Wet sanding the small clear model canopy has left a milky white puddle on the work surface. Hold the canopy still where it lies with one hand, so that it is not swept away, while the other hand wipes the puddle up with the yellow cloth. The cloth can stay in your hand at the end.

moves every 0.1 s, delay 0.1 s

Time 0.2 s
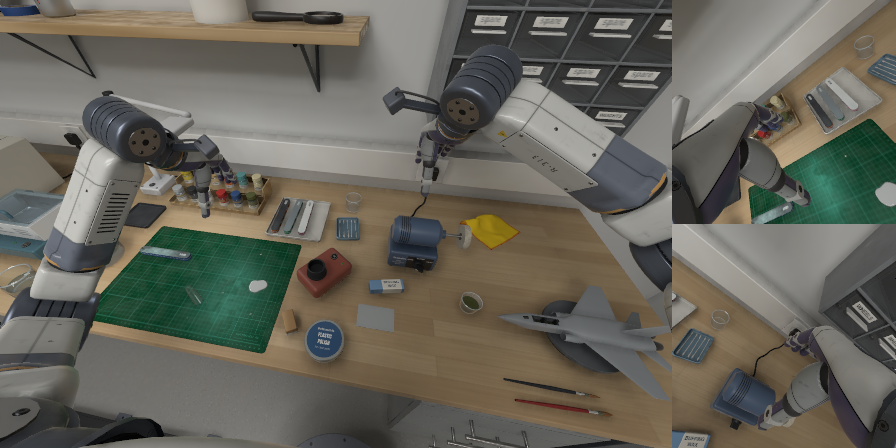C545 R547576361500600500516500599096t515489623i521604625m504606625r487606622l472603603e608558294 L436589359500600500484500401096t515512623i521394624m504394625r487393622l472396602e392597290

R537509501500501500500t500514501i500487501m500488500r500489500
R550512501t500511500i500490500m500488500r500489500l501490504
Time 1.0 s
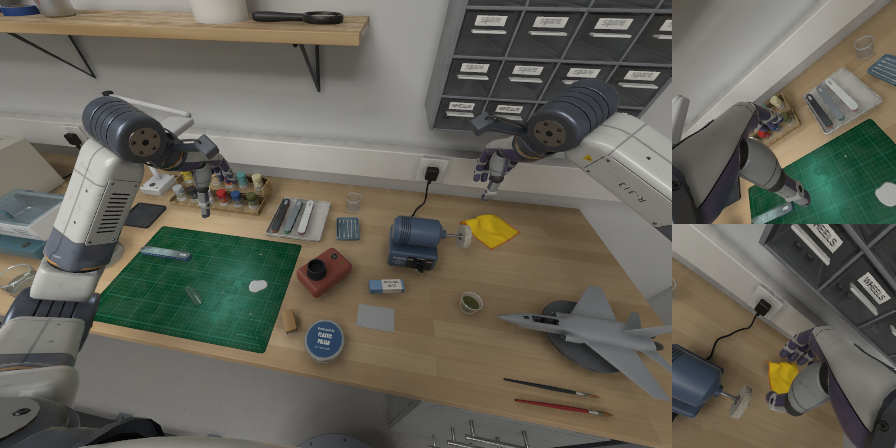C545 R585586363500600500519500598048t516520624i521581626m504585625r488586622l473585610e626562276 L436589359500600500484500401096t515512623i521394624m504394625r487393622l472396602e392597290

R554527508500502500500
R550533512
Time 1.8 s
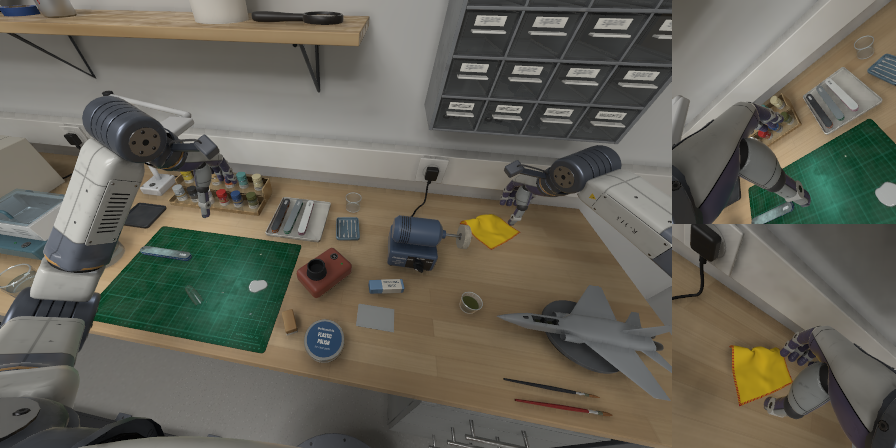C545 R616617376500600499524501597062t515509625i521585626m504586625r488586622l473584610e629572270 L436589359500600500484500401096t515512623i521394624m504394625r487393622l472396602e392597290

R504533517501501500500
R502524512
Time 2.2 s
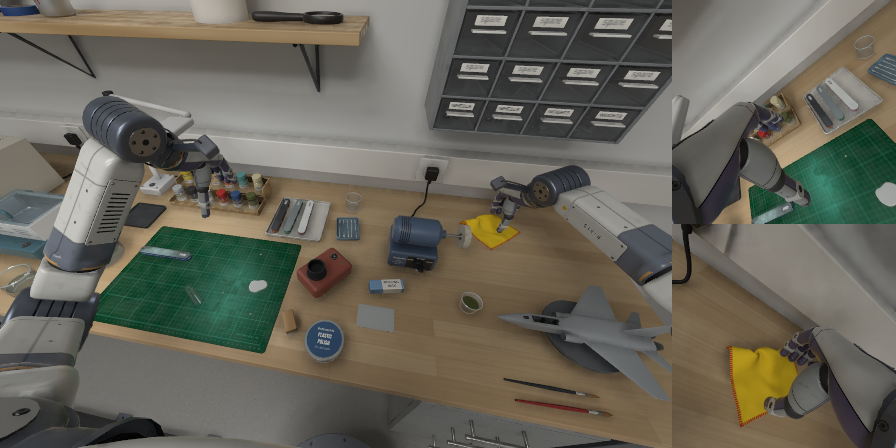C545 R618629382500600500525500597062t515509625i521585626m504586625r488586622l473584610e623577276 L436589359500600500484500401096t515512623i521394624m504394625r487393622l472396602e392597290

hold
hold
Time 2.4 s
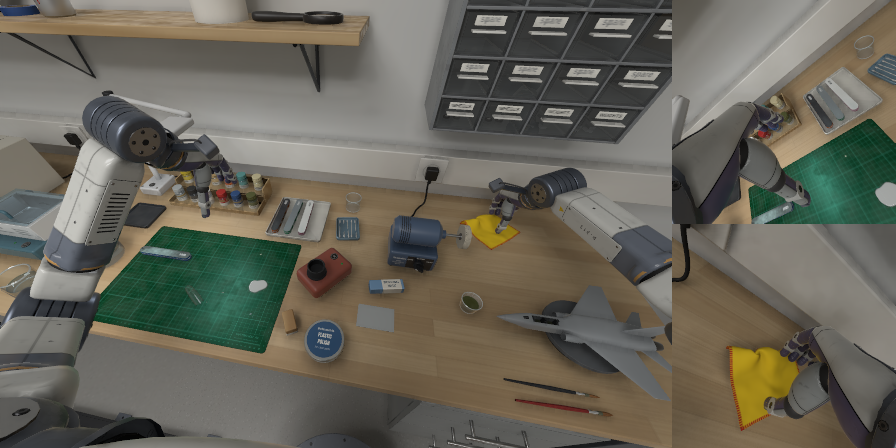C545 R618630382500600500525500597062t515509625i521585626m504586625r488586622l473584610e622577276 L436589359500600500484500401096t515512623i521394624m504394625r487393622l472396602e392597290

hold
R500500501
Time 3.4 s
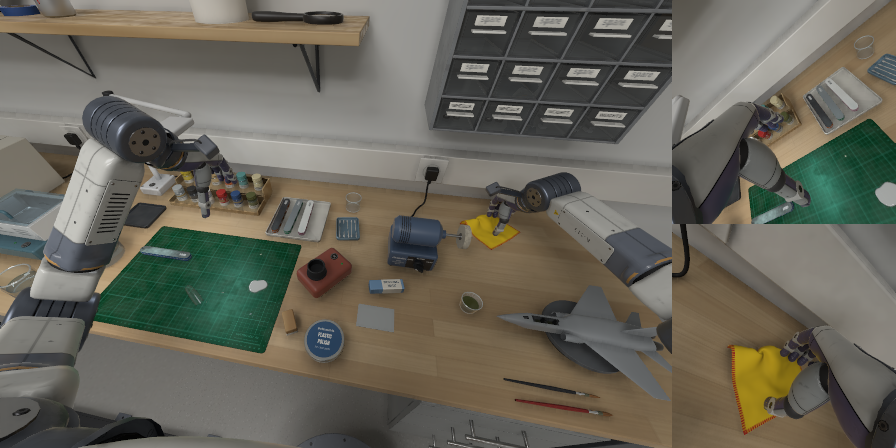C545 R618633383500600500525500597062t515508625i521585626m504586625r488586622l473584610e621579277 L436589359500600500484500401096t515512623i521394624m504394625r487393622l472396602e392597290

R499506501
R500505501
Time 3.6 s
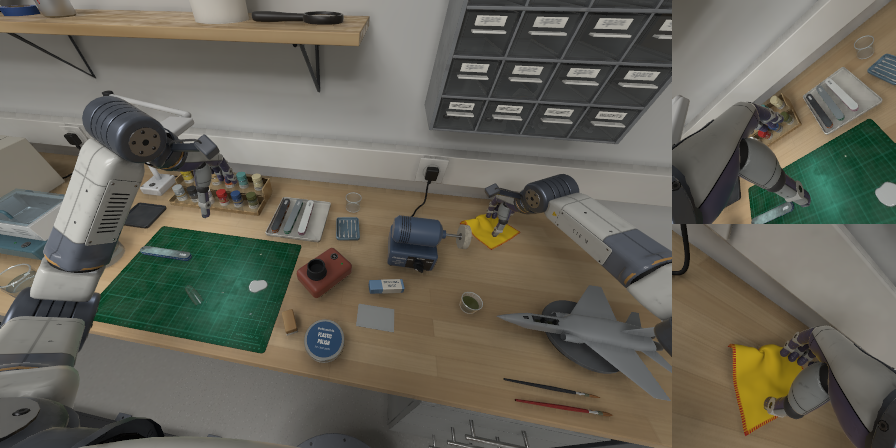C545 R618635383500600500525500597062t515508625i521585626m504586625r488586622l473584610e621579277 L436589359500600500484500401096t515512623i521394624m504394625r487393622l472396602e392597290

R500506500
R501506500
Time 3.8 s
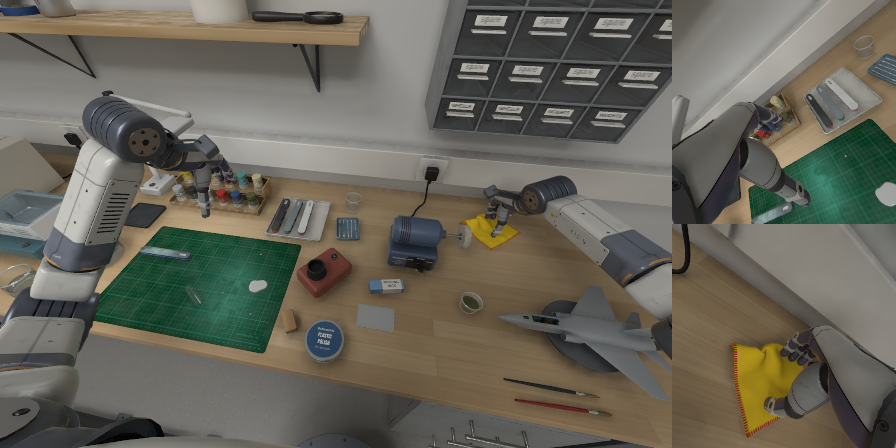C545 R618636383500600500525500597062t515508625i521585626m504586625r488586622l473584610e620580277 L436589359500600500484500401096t515512623i521394624m504394625r487393622l472396602e392597290

R500506500
R500506500
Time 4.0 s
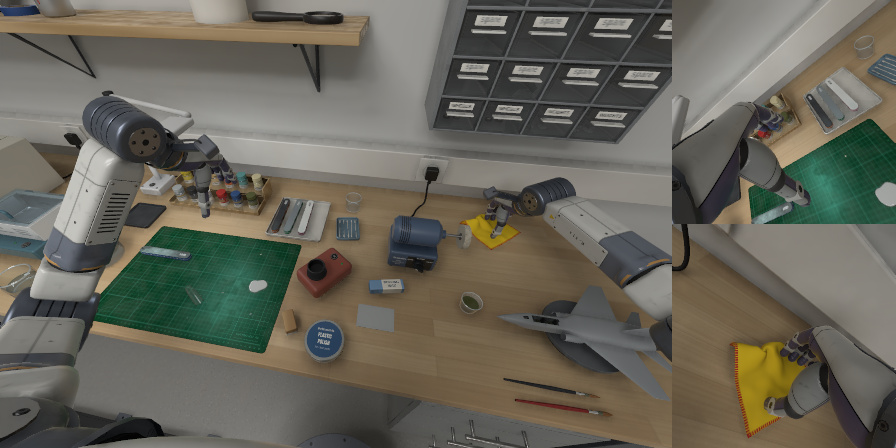C545 R618637383500600500525500597062t515508625i521585626m504586625r488586622l473584610e620580277 L436589359500600500484500401096t515512623i521394624m504394625r487393622l472396602e392597290

R500506500
R500506500
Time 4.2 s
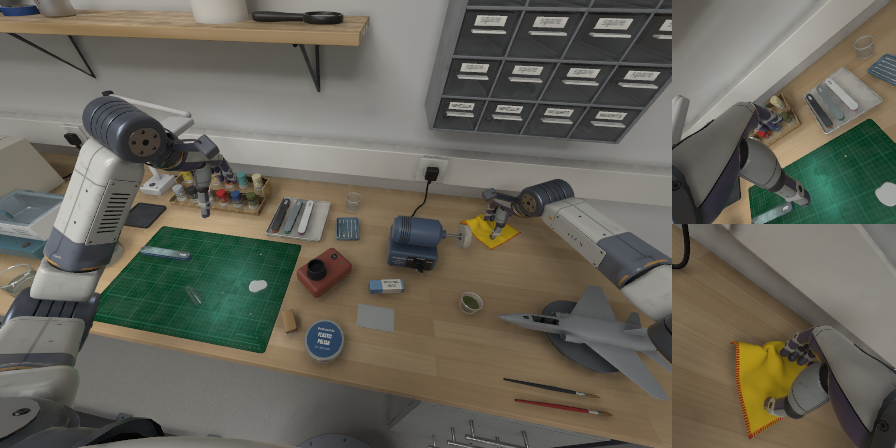C545 R618638383500600500525500597062t515508625i521585626m504586625r488586622l473584610e620580278 L436589359500600500484500401096t515512623i521394624m504394625r487393622l472396602e392597290

R500506500
R500506499
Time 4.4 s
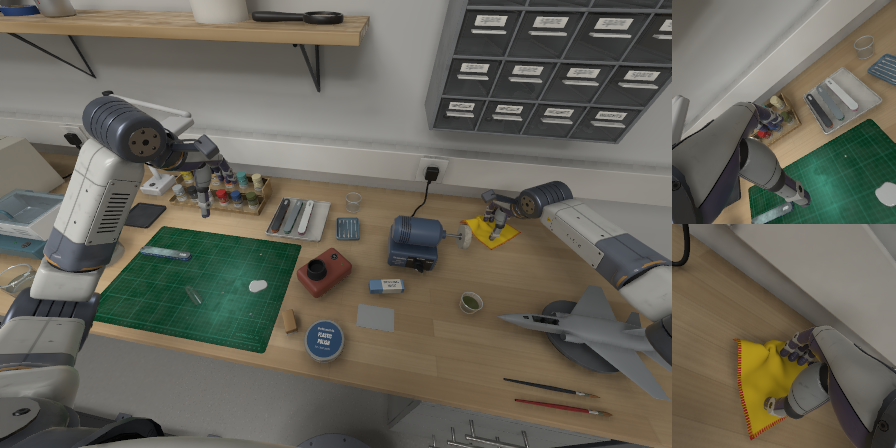C545 R618639383500600500525500597062t515509625i521585626m504586625r488586622l473584610e620581278 L436589359500600500484500401096t515512623i521394624m504394625r487393622l472396602e392597290

R500506499
R500507499
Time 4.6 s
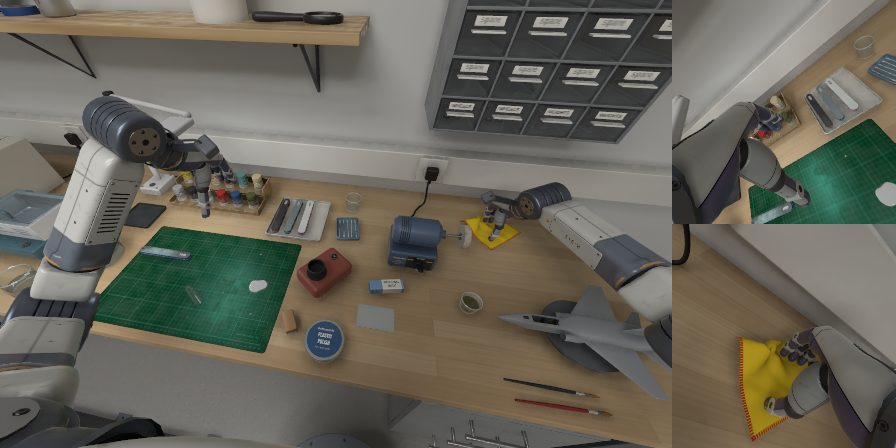C545 R618640383500600501525499597062t515508625i521585626m504586625r488586622l473584610e620581278 L437589359500600500484500401096t515512623i521394624m504394625r487393622l472396602e392597290

R500500500
hold
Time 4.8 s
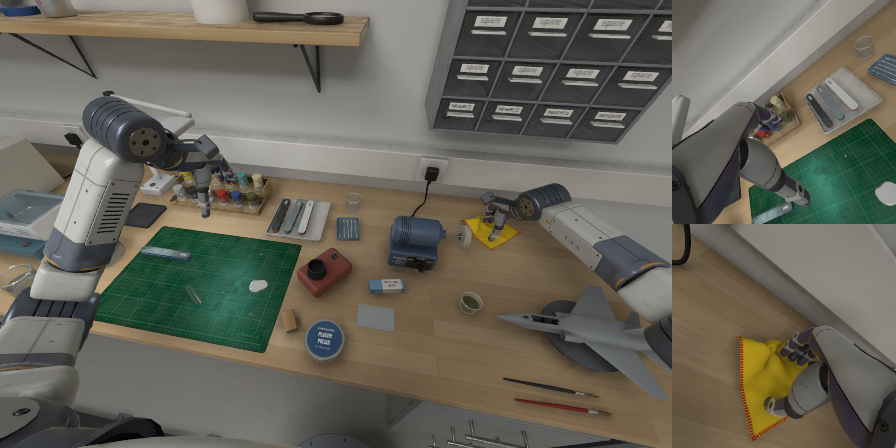C545 R618640384500600501525499597062t515509625i521585626m504586625r488586622l473584610e620581278 L437589359500600500484500401096t515512623i521394624m504394625r487393622l472396602e392597290

Rm500499500
hold
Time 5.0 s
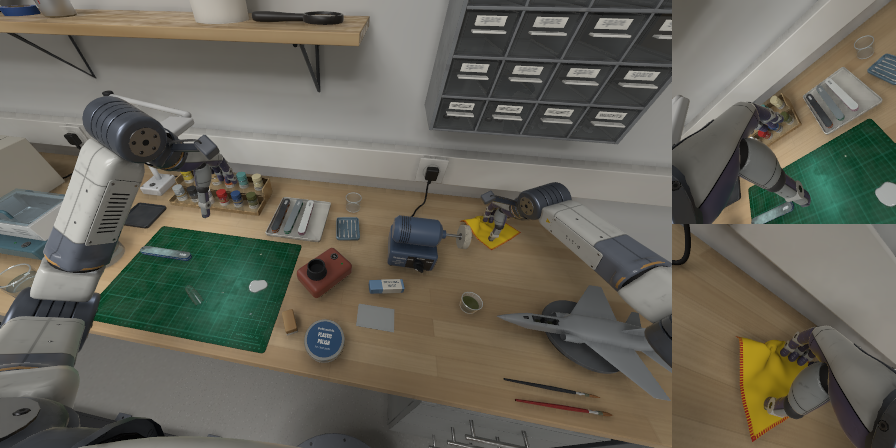C545 R618640383500600500525500597062t515508625i521585626m504585625r488586622l473584610e620581277 L436589359500600500484500401096t515512623i521394624m504394625r487393622l472396602e392597290

hold
hold
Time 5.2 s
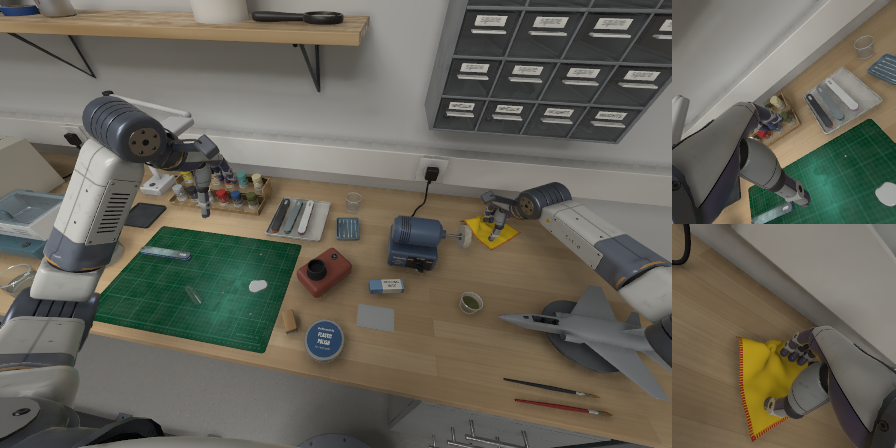C545 R618640383500600500525500597062t515508625i521585626m504585625r488586622l473584610e620581278 L436589359500600500484500401096t515512623i521394624m504394625r487393622l472396602e392597290

Rt500504500i500496500m500495500r500495500l499502499
Rl499501499
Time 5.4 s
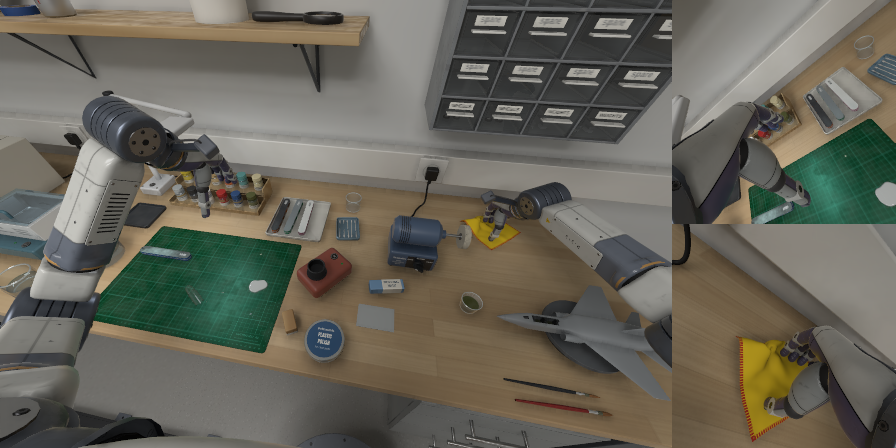C545 R618640383500600500525500597062t515508625i521585626m504585625r488586622l473584610e620581278 L436589359500600500484500401096t515512623i521394624m504394625r487393622l472396602e392597290

Rt500504500i500496500m500495500r500495500l499502499
Rt500504500i500495500m500495500r500495500l499503498
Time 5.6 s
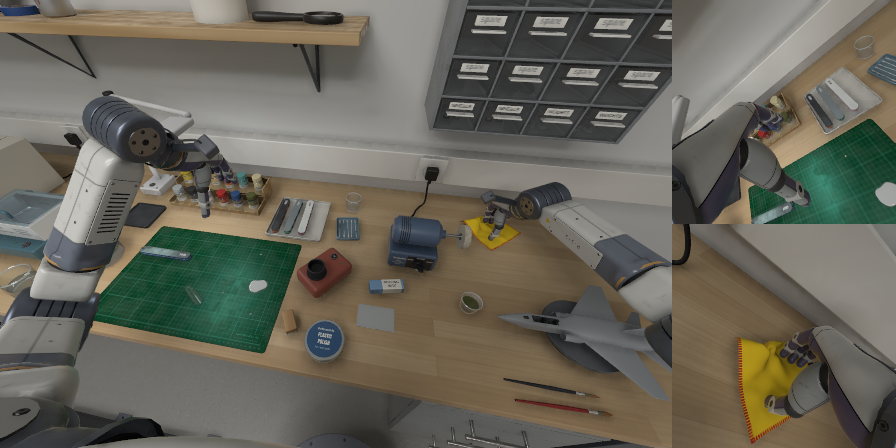C545 R618640383500600500525500597056t515511625i521582626m504581625r488582622l473583611e620581278 L436589359500600500484500401096t515512623i521394624m504394625r487393622l472396602e392597290

Rt500504500m500495500r500495500l499503498
Rt500504500i500495500m500495500r500495500l499503498
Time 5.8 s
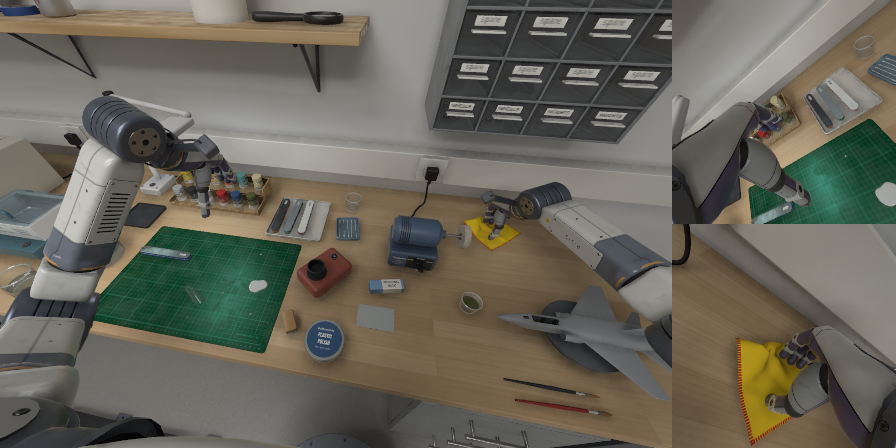C545 R618640383500600500525500597051t515513625i521580626m504578625r488579622l473582611e620581278 L436589359500600500484500401096t515512623i521394624m504394625r487393622l472396602e392597290

Rt500504500i500495500m500495500r500495500l499508498
Rt500504500i500494500m500495500r500495500
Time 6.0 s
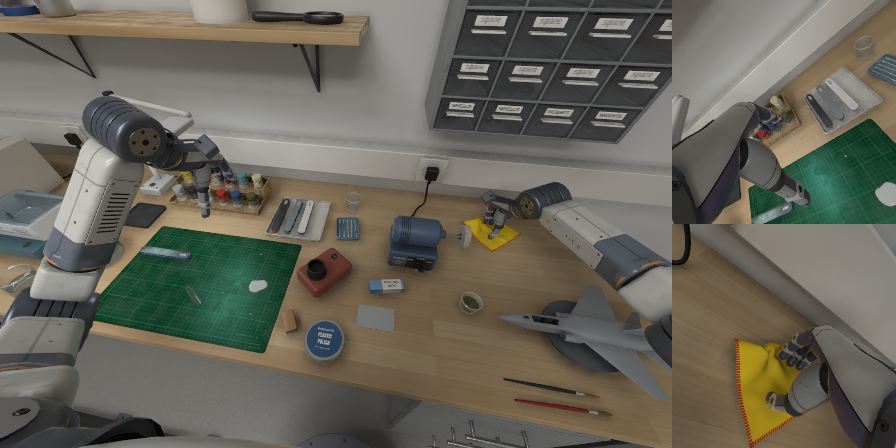C545 R618640383500600500525500597046t515516625i521578626m504575625r488576622l473582611e620581278 L436589359500600500484500401096t515512623i521394624m504394625r487393622l472396602e392597290

Rt500504500i500494500m500495500r500495500
Rt500504500i500494500m500495500r500495500
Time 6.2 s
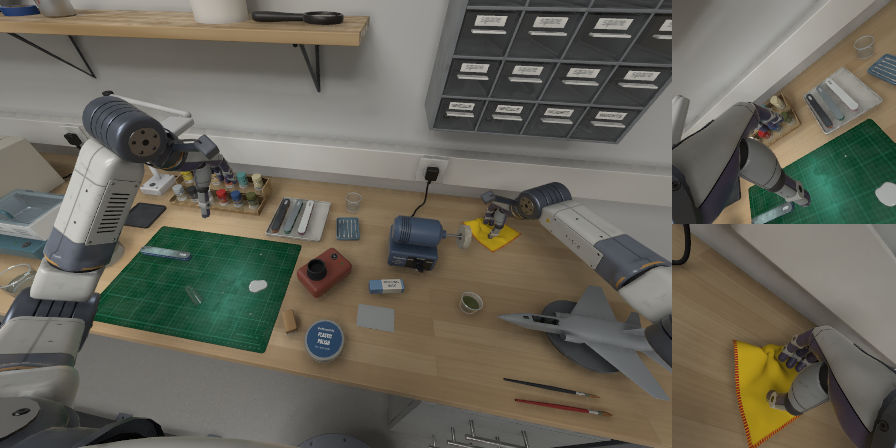C545 R618640383500600500525500597041t515518625i521575626m504572625r488573622l472589609e620581278 L436589359500600500484500401096t515512623i521394624m504394625r487393622l472396602e392597290

Rt500505500i500494500m500495500r500495500
Rt500505500i500494500m500495500r500495500
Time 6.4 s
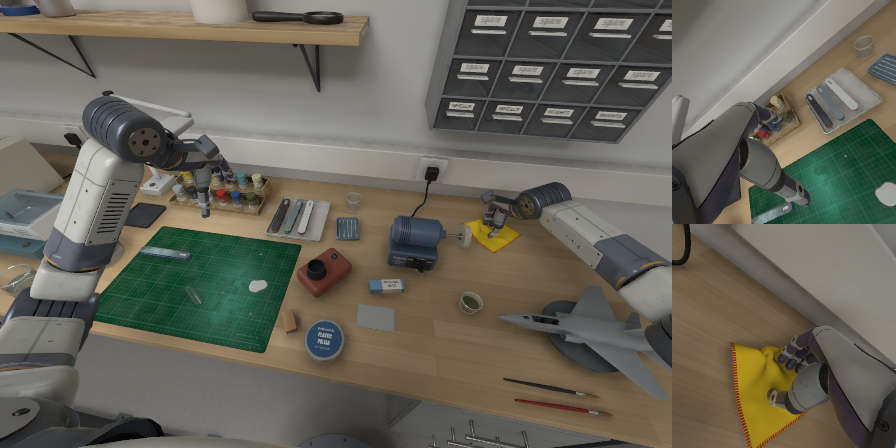C545 R618640383500600500525500597035t515520625i521571626m504569625r488570622l472590609e620581278 L436589359500600500484500401096t515512623i521394624m504394625r487393622l472396602e392597290

Rt500505500i500494500m500495500r500495500
R501502500t500505500i500493500m500495500r500495500
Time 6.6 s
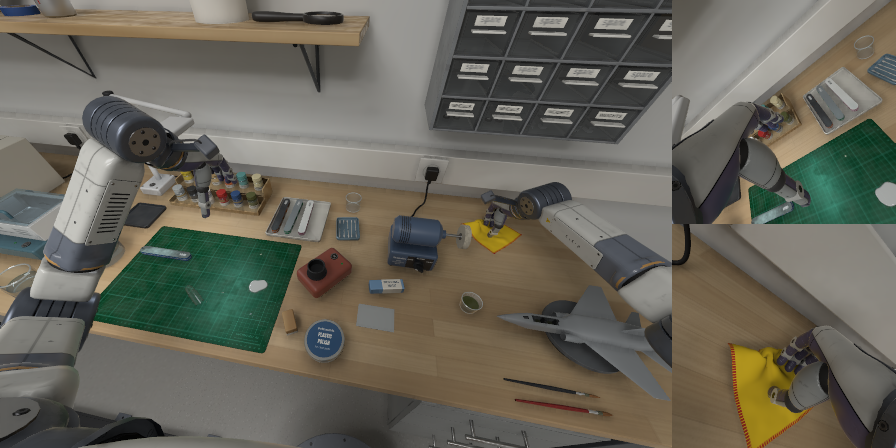C545 R618640383500600500525500597029t516523625i521568626m504566625r488567622l472590609e620581278 L436589359500600500484500401096t515512623i521394624m504394625r487393622l472396602e392597290

Rt499505500i500493500m500495500r500495500
R500503500t499505500i500493500m500495500r500494500
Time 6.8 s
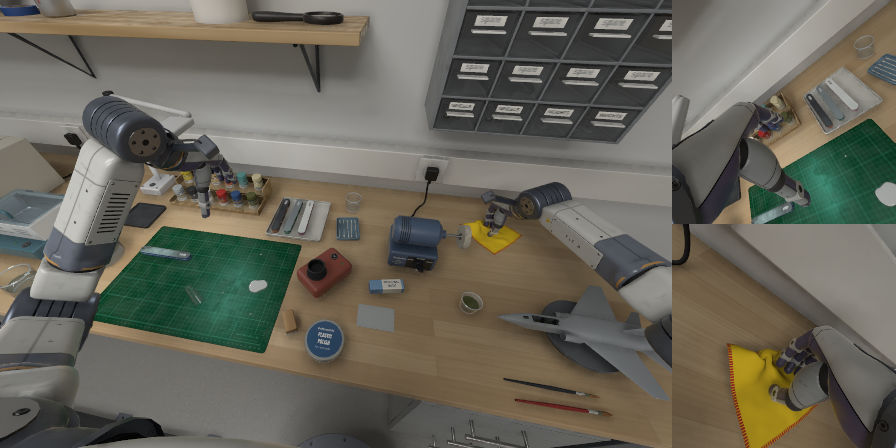C545 R618640383500600500525500597022t516526625i521564626m504563625r488564622l472590609e620581278 L437589359500600500484500401096t515512623i521394624m504394625r487393622l472396602e392597290

Rt500505500i500493500m500495500r500494500
R500504499t500505500i500493500m500495500r500494500
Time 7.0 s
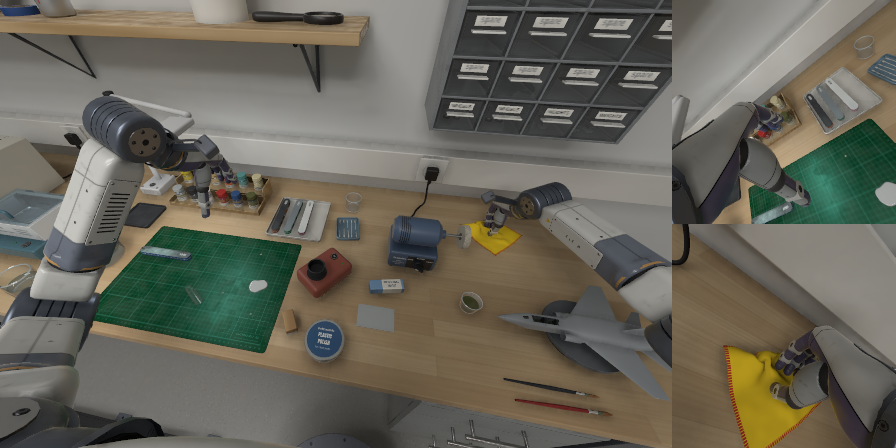C545 R618640384500600501525499597016t515529625i521560626m504560625r488560622l472590609e620581278 L437589359500600500484500401096t515512623i521394624m504394625r487393622l472396602e392597290

R500504499t500505500i500493500m500495500r500494500
Rt500505500i500492499m500495500r500494500
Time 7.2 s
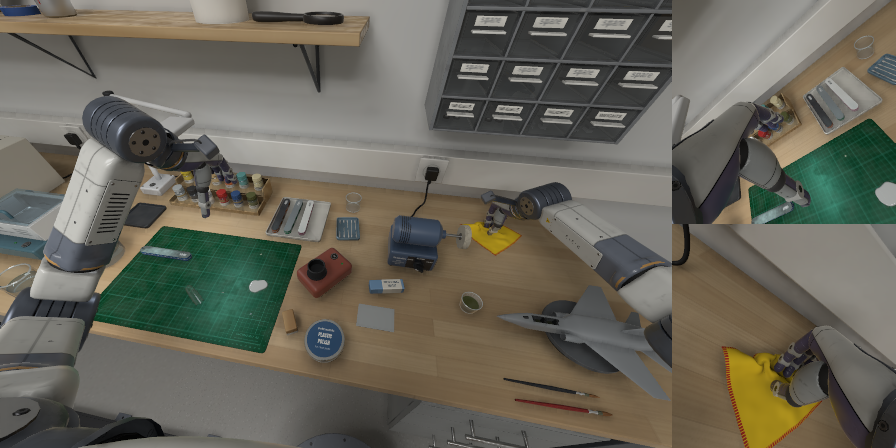C545 R618640384500600501525499597010t515532625i521557626m504557626r488557622l472590609e620581278 L437589359500600500484500401096t515512623i521394624m504394625r487393622l472396602e392597290

Rt500505500i500492499m500495500r500494500
R500505500t500505500i500493498m500494500r500494500
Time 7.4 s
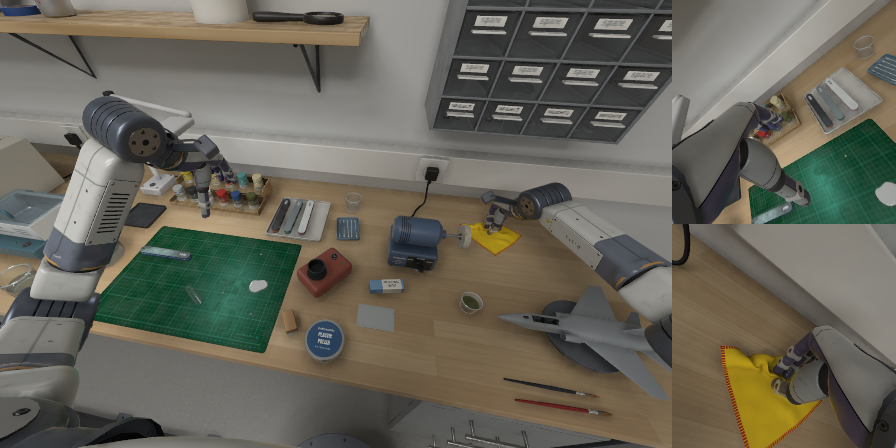C545 R618640383500600501525499597003t515535625i521552626m504553626r488553622l472590609e620581278 L437589359500600500484500401096t515512623i521394624m504394625r487393622l472396602e392597290

Rt500506500m500494500r500495499
Rt500503499i500498499m500499499
